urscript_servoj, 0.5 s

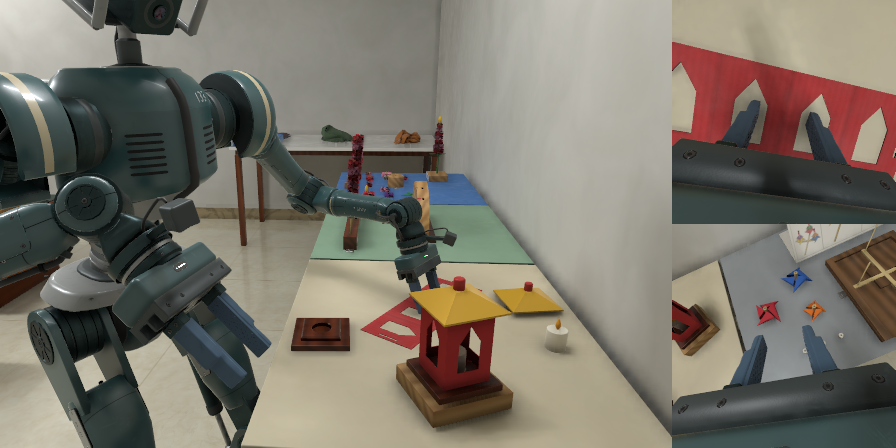R joints 32 62 -32 131 -137 69 40, 480 -235 239, 72 19 -67, 26 -96 0, 45. L joints -4 46 -2 104 -136 74 5, 424 397 15, 35 -4 -94, -11 -99 0, 57. Torso joints 383. Base. Camera 787 -539 510, -52 80 -30, 84 54 -1
servoj([0.5499, 1.0748, -0.5622, 2.2938, -2.3877, 1.2108, 0.6915]) # right
rq_move(152) # right
servoj([-0.0728, 0.8012, -0.0366, 1.8157, -2.3776, 1.2857, 0.0941]) # left
rq_move(123) # left
set_torso([0.383])
set_base([0.000, 0.000, 0.0000])

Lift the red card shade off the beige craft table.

servoj([0.5529, 1.0721, -0.5633, 2.2926, -2.3866, 1.2144, 0.6905]) # right
servoj([-0.0735, 0.7980, -0.0397, 1.8097, -2.3809, 1.2790, 0.0916]) # left
rq_move(171) # left
